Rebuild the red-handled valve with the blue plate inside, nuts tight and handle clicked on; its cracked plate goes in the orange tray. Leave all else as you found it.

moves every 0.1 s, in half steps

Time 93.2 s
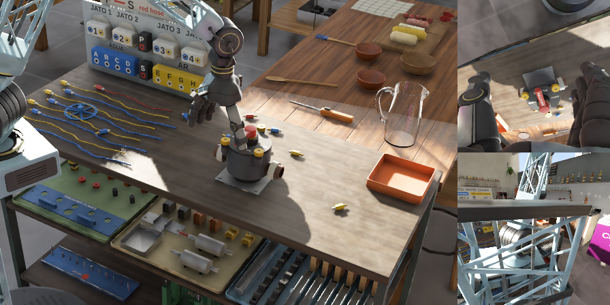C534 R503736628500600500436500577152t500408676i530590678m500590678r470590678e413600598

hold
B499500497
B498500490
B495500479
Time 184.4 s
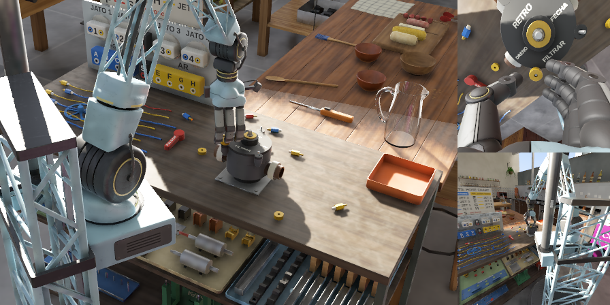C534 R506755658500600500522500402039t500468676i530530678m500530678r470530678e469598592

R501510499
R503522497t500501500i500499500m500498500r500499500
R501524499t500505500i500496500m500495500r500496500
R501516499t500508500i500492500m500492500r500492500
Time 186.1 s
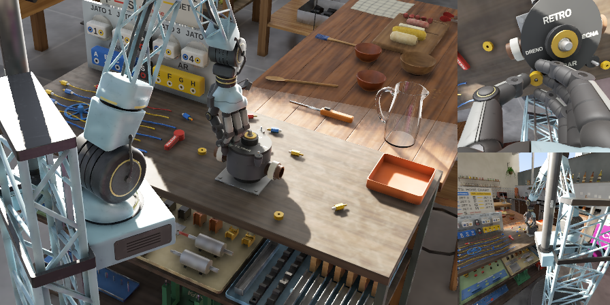C534 R506759658500600500574500432020t500482673i530510674m500526679r470511674e475600592

R499500496500398500500
R499500496501398501500
R501502496501398501500t500517493i500498500m500477493r500498500
R503502497499398501500
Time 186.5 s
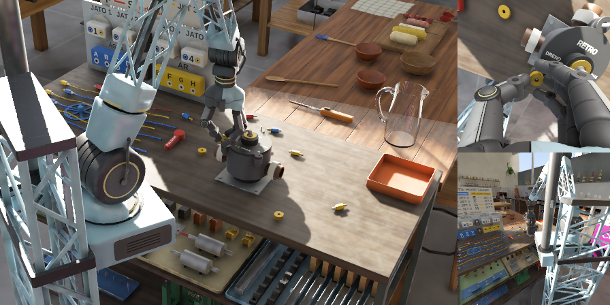C534 R505759657500600500600500497020t500483674i530509674m500527679r470509674e481600588

R503502497500398500500e538508479
R503504497500398500500t500514494i500501500m500478493r500501500
R504502499501396501500t500512496i500502501m500481495r500502501
R503502500499394501500t500511496i500503501r500503501
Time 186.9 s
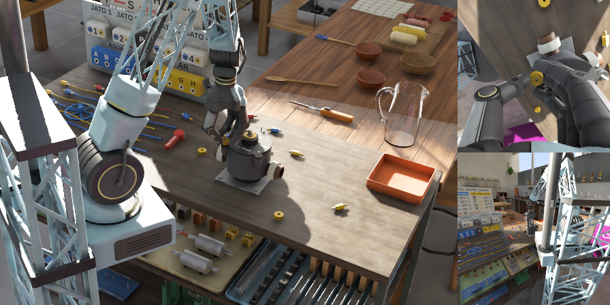C534 R506758657500600500577500564020t500483674i530508675m500526679r470509674e487601583

R504502501499392501500t500511496m500480494
R503504500500392500500t500510496i500502501m500481494r500502501e548518475
R503504500501394501500i500502501m500482495r500502501
R503504500500394500500t500510497m500483495
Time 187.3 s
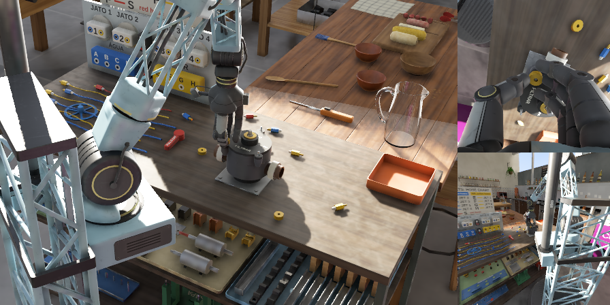C534 R506758656500600500513500599021t500481675i530511676m500525680r470511676e496604578

R503502503499392501500
R503502503499392501500t500509497i500501500r500501500
R503504503499392501500i500501500m500484495e560530472
R500504503500394500500t500509497i500502500m500486495r500501500
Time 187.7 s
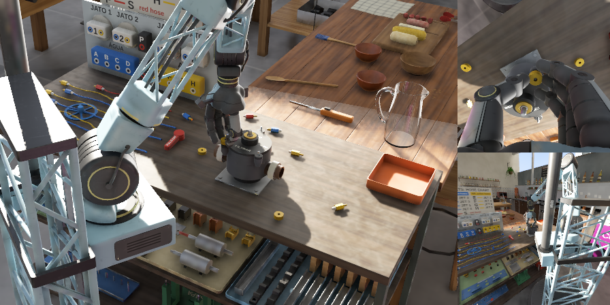C534 R507758657500600499442501581021t500480676i530512676m500525680r470512676e506609573

R501504504501394501500m500485495
R501504504501394501500i500501500e564540471
R501504504500394500500t500511496i500499500m500484495
R501504504500396500500t500512496r500499500
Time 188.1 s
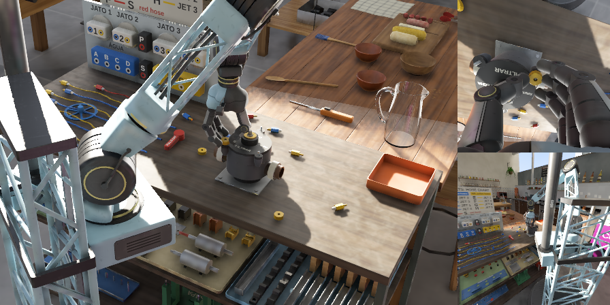C534 R507758657500600500402500521021t500481675i530513676m500525680r470513676e518616568

R499502504499400501500t500512495i500498499m500483494e558548477
R499502504499410501500
R499504504500430500500t500506498m500490497
R499502501500460500500t500500501i500501501m500499500r500501500
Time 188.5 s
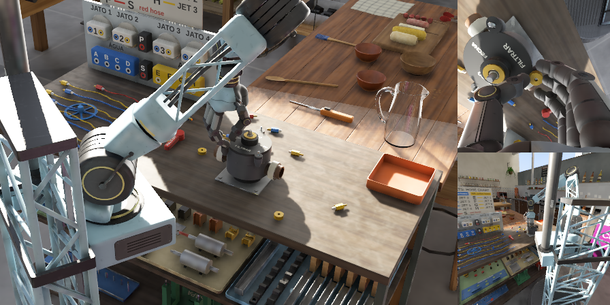C534 R508758658500600500408500460021t500481675i530511675m500526680r470512676e527624564

R499502501500484500500t500499500i500502501m500499500
Rt500499500i500502501m500500499r500502500
Rt500498500i500502500m500500499r500502500
Ri500502500r500502500
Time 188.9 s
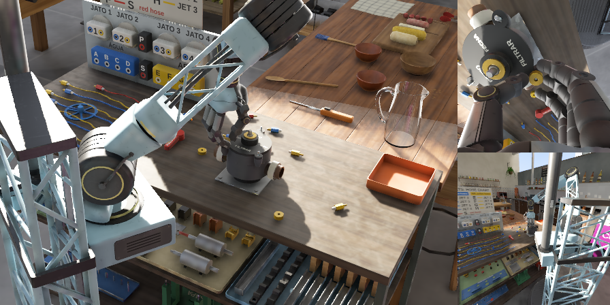C534 R507758658500600500411500454025t500479676i530514676m500527679r470514676e528625564

Rt500495500i500505500m500504500r500505500
Rt500490500i500511501m500506499r500511501
Rt500489500i500514502m500507499r500513502
Rt500492500m500503499r500511502
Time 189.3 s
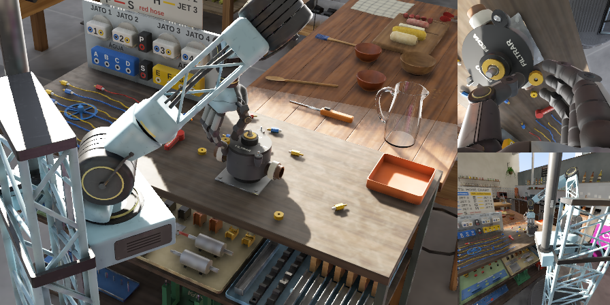C534 R507758658500600500411500454040t500470676i530525677m500533678r470525677e528625564

R499494499500516500500t500496500i500507501m500499500
R500482497500546500500m500497500e473474498
R500474497500576500500m500497500r500502500e453458501
R500478497500596500500e442448509
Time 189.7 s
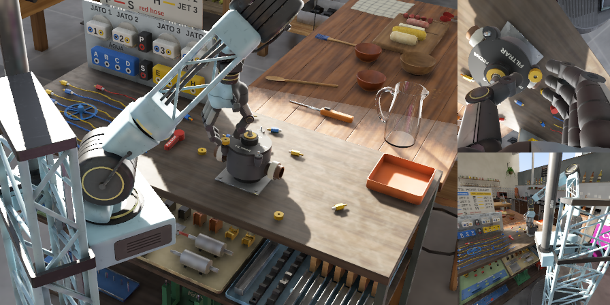C534 R507755657500600500401500489040t500468676i530529678m500531678r470529678e523620564

R499486499500604500500e436448518
R499492499500606500500e438454522
R497498497500606500500e440460525
R497500497500606500500
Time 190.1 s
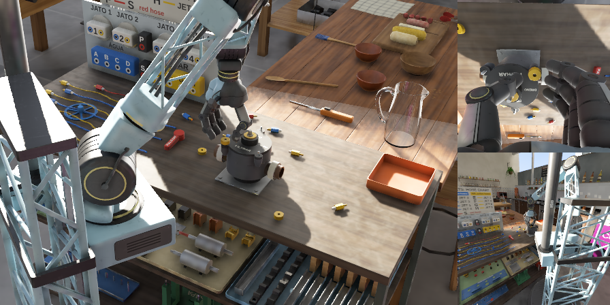C534 R507754657500600500420500560040t500468676i530530678m500531678r470530678e511611568

R499500499500606500500
R497498500501606499500
R497498500501604499500
R496500499500602500500e456480524
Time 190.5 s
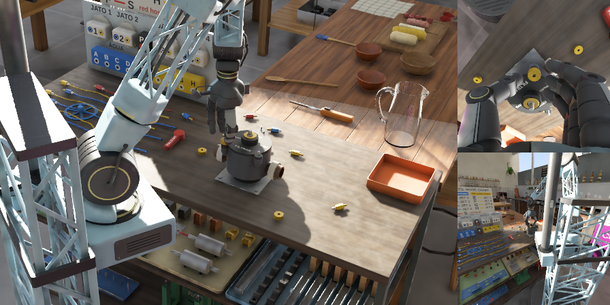C534 R506754657500600500482500598040t500468676i530530678m500531678r470530678e498604574

R499500499500602500500
R500500500500604500500
R496500501500604500500
R497500503500602500500
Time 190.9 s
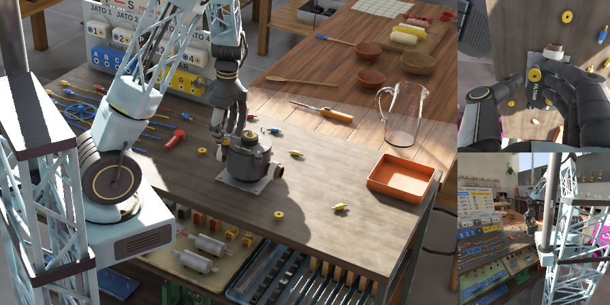C534 R506754657500600500552500585040t500468676i530530678m500531678r470530678e490601578

R499500501500602500500e467490518
R499498501501602499500
R499500501500600500500
R500500500500600500500
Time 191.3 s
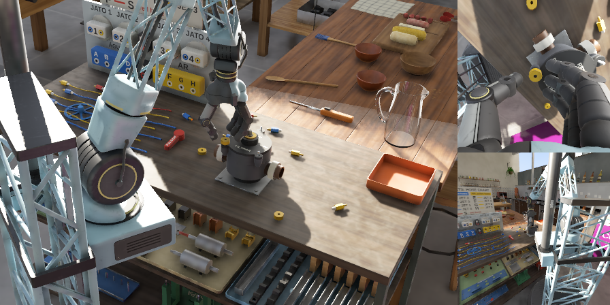C534 R506754657499600500595500530040t500468676i530530678m500531678r470530678e483599582

R501500501499600499500
R501498501499598499500
R500500503500598500500e477496514
R501500501501598499500
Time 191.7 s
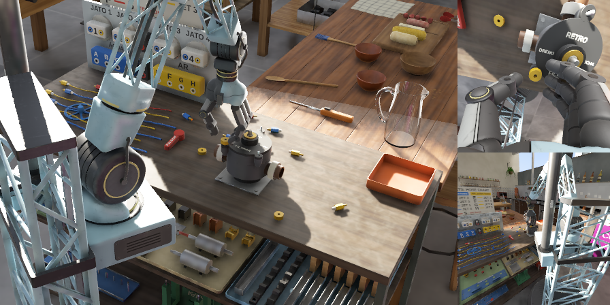C534 R506754658499600500592501462040t500468676i530530678m500530678r470530678e478599586

R503500500501598499500
R501498501499598499500
R503500500500596500500
R503500500500588500500
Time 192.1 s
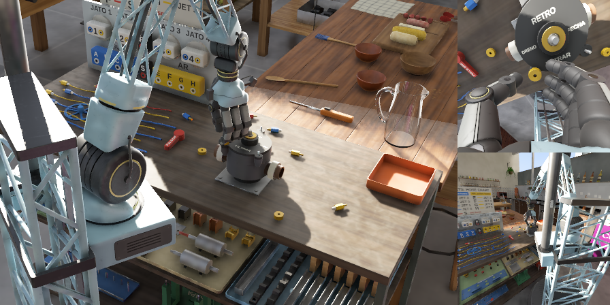C534 R507754658500600500547500412040t500468676i530530678m500530678r470530678e473598589

R501502499500574500500e490500510
R500512500499544499500
R501524499t500502500i500498500m500497500r500498500
R500524500500502500500t500506500i500495500m500494500r500495500
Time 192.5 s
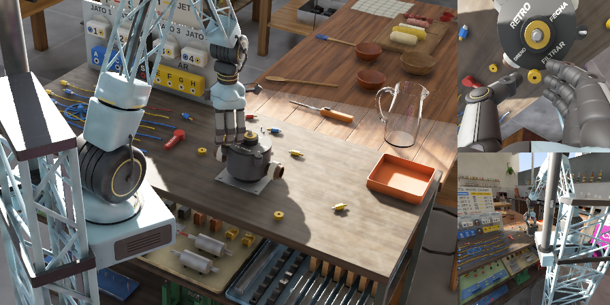C534 R507757658500600500522500402038t500468676i530529678m500529678r470529678e472599592

R500518500t500509500i500491500m500491500r500491500
Rt500510500i500495500m500494500r500490500
Rt500505500i500495500m500500499r500495500
Rt500501500i500499500m500498499r500501500
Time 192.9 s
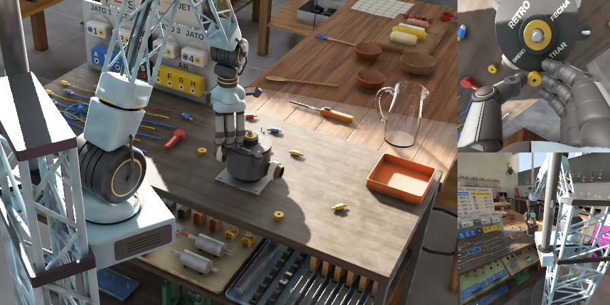C534 R507759658500600500522500402026t500476676i530522678m500526678r470520678e473600593

Rt500506497i500497499m500494498r500499499
Rt500513495i500494498m500489498r500494498
R499500501500476500500t500517493i500491497m500487497r500491497
R497500500500438500500
R497500497500410500500t500516494i500494499m500485496r500495499
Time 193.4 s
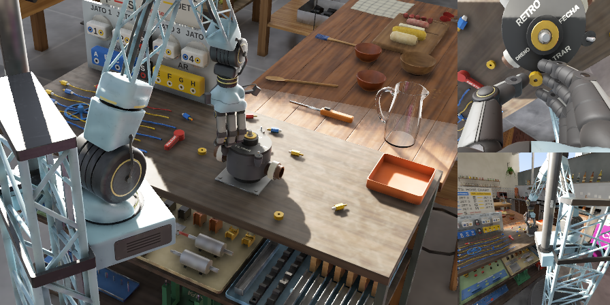C534 R506759658500600500540500408022t500480675i530514675m500526679r470514675e474600593

R496500496500400500500m500483495r500497499
R499500496500398500500e531502478
R499500496500398500500m500482495r500498500
R500500494501398501500t500513495r500499500
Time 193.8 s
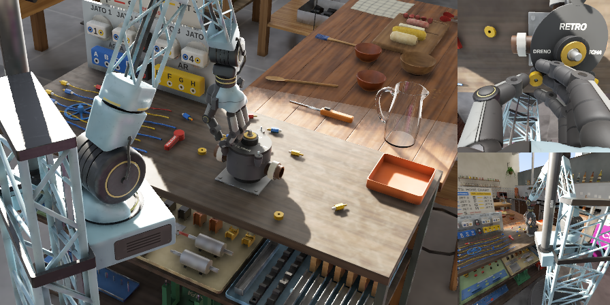C534 R506759658501600500590499456022t500480675i530511675m500526679r470511675e479600589

R500500494500398503500m500483495
R501500496499398501500t500511496i500501500m500484495r500501500
R501500496499398501500m500485496r500502501
R501500496501398501500t500509497i500502501e538508474
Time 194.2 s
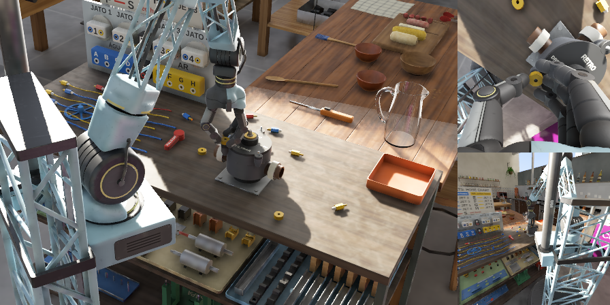C534 R506759657501600500597500526022t500480675i530511675m500526679r470512675e485601586

R501500496501398501500r500502501
R503500497499396501500t500509497i500502501m500486496
R501500499499394501500t500509497e546516475
R503500497499394501500t500508497i500502500m500487496r500501500
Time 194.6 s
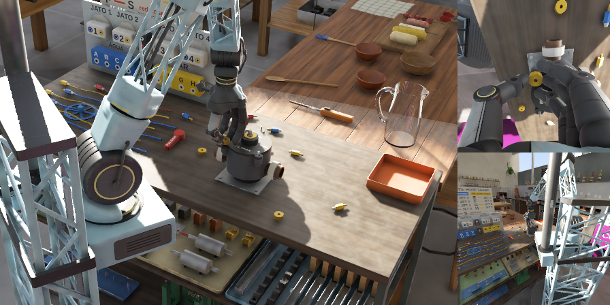C534 R506759657500600500554500584022t500479675i530513676m500525679r470513676e493603580

R503500497501394501500t500508497
R503500500500394500500t500507498m500488497r500502501e551522472
R503500500500394500500t500508497m500487496r500501500
R503500500499394501500t500509497i500499500
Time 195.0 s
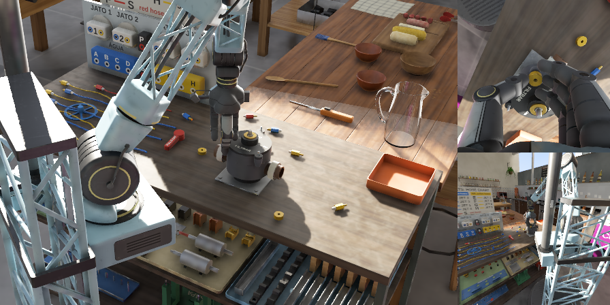C534 R507758656501600500483500599023t500479676i530514676m500525679r470514676e503607575

R501500501499394501500
R504500501499394501500m500487496r500499500e558534471
R503500503500396500500
R503500503500396500500
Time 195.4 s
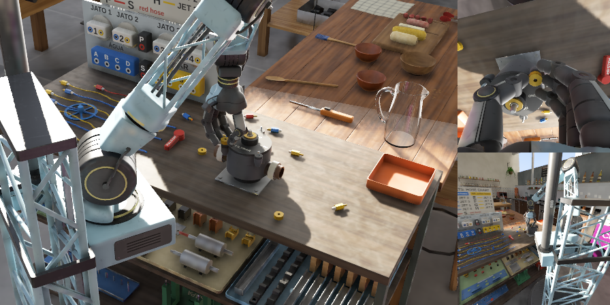C534 R507758657500600500421500561022t500479676i530514676m500525679r470514676e514613569

R500500503500398500500e560544472
R501500501500398500500
R503500503500400500500t500508497i500501500r500501500
R500500503500408500500m500489497
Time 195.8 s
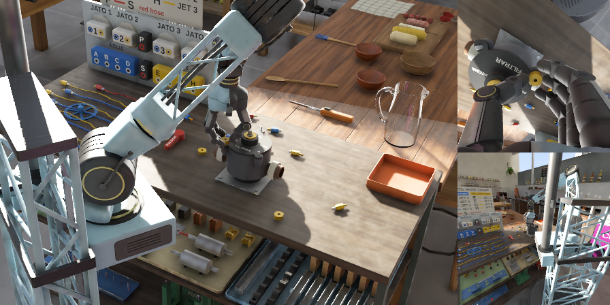C534 R507758657500600500400500493022t500479676i530514676m500525679r470514676e525622564

R500500503499418501500t500505498m500491497e544544485
R500500503500446500500t500502499m500496499
R500500500500474500500t500499500m500501500r500499500
Rr500501500
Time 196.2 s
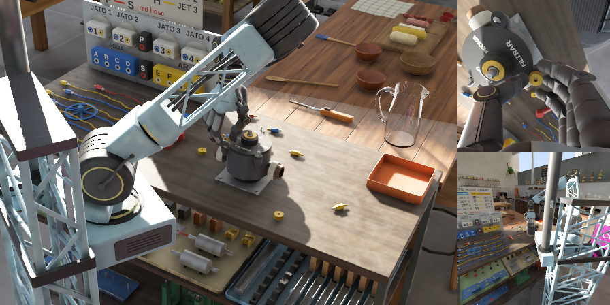C534 R507758658500600500411500454024t500479676i530514676m500526679r470514676e531628561

Rt500499500i500501500
R500502500500500500500t500499500m500501500r500502500
Rt500497500i500503500m500502500r500503500
Rt500492500i500509501m500506499r500508501
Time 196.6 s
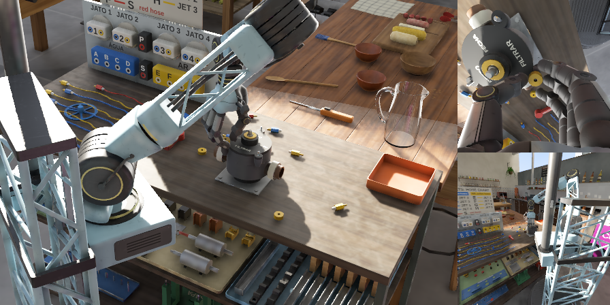C534 R507758657500600500412500453027t500477676i530515676m500528679r470516676e531628562

Rt500490500i500513501m500507499r500512501
Rt500492500i500512501m500504499r500511501
R500496500500510500500t500496500m500501500r500508501
R500484500500538500500i500504501m500498500
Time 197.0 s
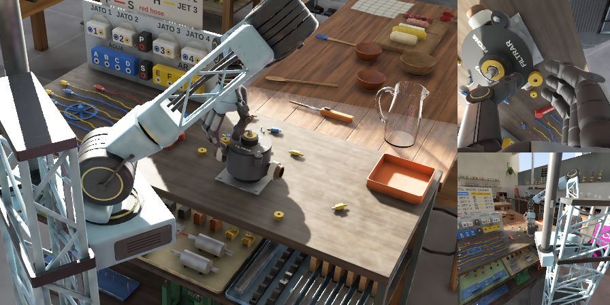C534 R507758657500600500411500455041t500468676i530528677m500533678r470528677e531628562

R499474499500568500500m500497500e459458504
R499476499500590500500e446448508
R500484497500600500500e442448515
R500492497500602500500e439450521
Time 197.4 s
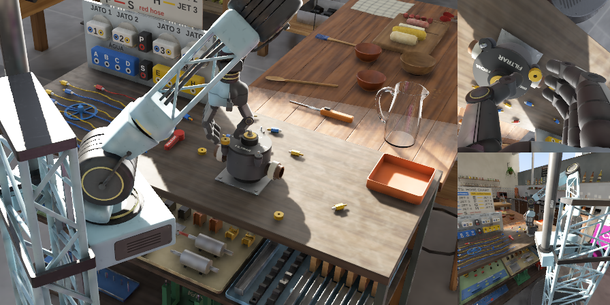C534 R507754657500600500401500511039t500468676i530530678m500530678r470529678e521618563

R497496497500602500500e440454525
R497498497500604500500
R499498499500608500500
R497500500500608500500e443468528
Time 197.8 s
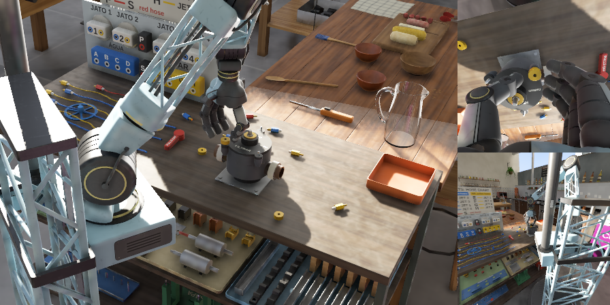C534 R507754657500600500434500575039t500468676i530530678m500530678r470529678e508609569

R497500500500608500500
R497500500500606500500
R497498500500604500500
R497500500500604500500e456480524
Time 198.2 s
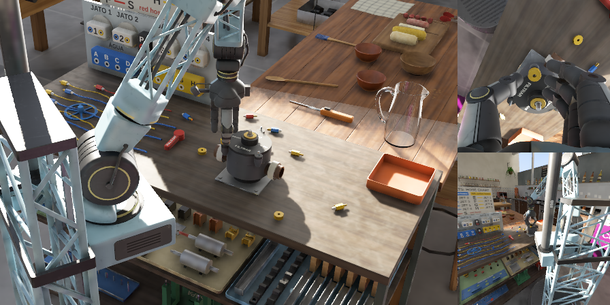C534 R506754657500600500503500600039t500468676i530530678m500530678r470529678e497604574

R497500500500604500500
R497500500500602500500
R499498501500602497500
R499500501499602499500e466490519
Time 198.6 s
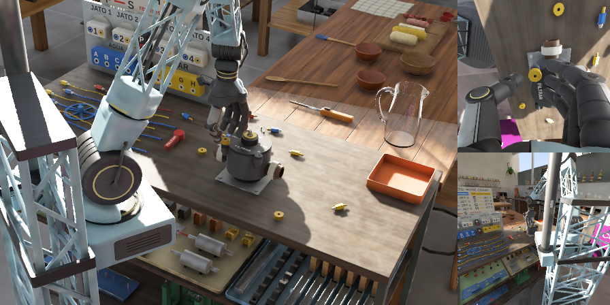C534 R506754657500600500569500572039t500468676i530530678m500530678r470529678e489601579

R500500503500604500500
R501500501500604500500
R501498501501602499500
R499498501500598497500
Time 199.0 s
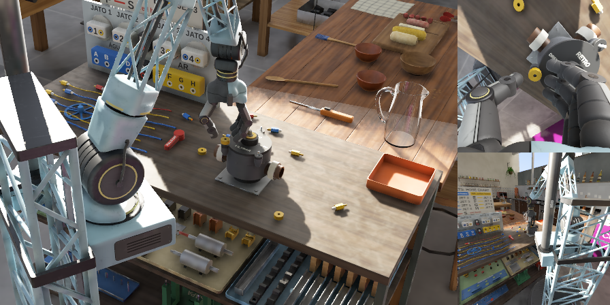C534 R506754658500600500600500508039t500468676i530530678m500530678r470529678e482599583

R500500500500598500500
R501500501500598500500
R501500501500598500500e481496515
R501500501499598499500
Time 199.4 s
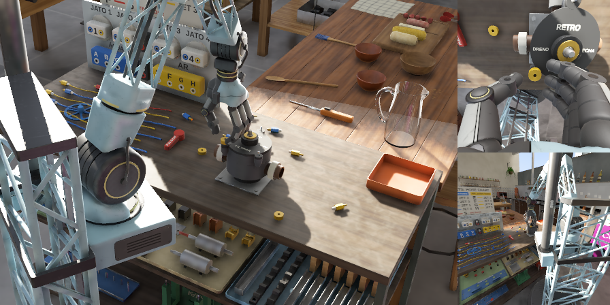C534 R506754658500600500582500442039t500468676i530530678m500530678r470529678e477598586

R503500500499598499500
R503500500501592499500
R501500501501580499500
R501510499500550500500
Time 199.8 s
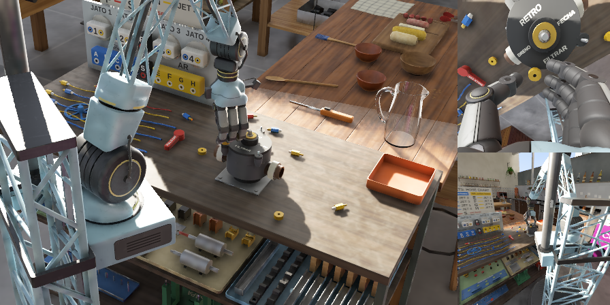C534 R507754658500600500530500405039t500468676i530530678m500530678r470529678e472598589

R500522500t500502500i500499500m500498500r500499500
R500526500t500505500i500495500m500495500r500496500
R500518500t500508500i500492500m500492500r500492500
R500510500t500505500i500490500m500495500r500490500
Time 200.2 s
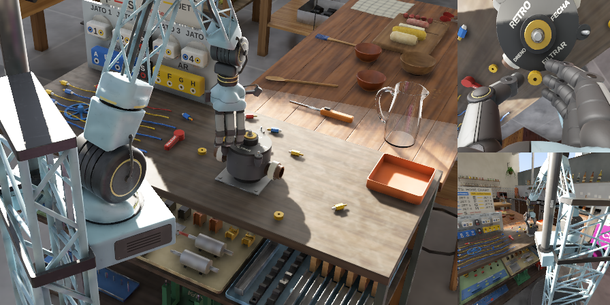C534 R507758658500600500522500402031t500472676i530526678m500526678r470526678e474599592

Rt500505500i500495500m500499500r500496500
Rt500505500i500495500r500496500
Rt500502499i500500499m500497499r500501500
Rt500506497i500497498m500494498r500497499
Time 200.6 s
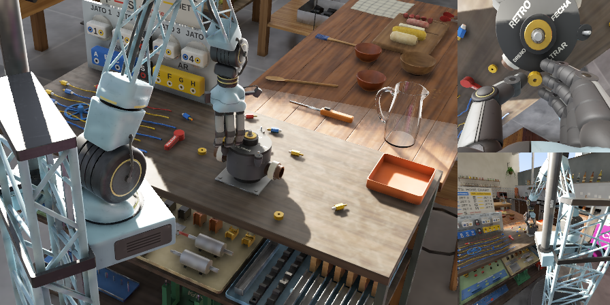C534 R507759658500600500522500403025t500477676i530520678m500526678r470521678e474600593

R500500500500484500500t500512495i500495498m500490497r500494498
R499500499500448500500t500517493i500492497m500488496r500492497e517502486
R499498499500416500500t500515494i500494498
R497498497500400500500t500515495i500495499m500486497r500495499
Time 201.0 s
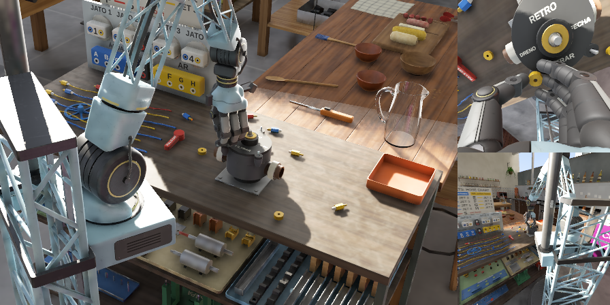C534 R506759658500600500559500419022t500480674i530513675m500525678r470513675e477600591

R497498497500398500500
R499500496500398500500m500485496
R500500494501398501500i500498500m500483495r500498500e536504476
R501500496500398503500
